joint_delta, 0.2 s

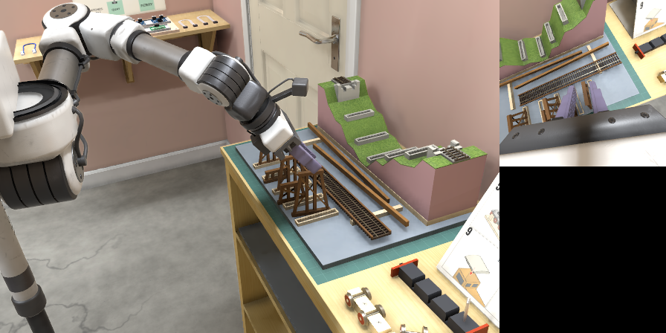R joints -82 105 84 141 110 58 -61, 677 22 130, 63 -11 -77, -18 -98 0, 26. Torso joints 617. Camera 343 -673 589, 26 82 -52, 94 -34 -7

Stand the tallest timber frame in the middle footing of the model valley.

R502488520506529499484500
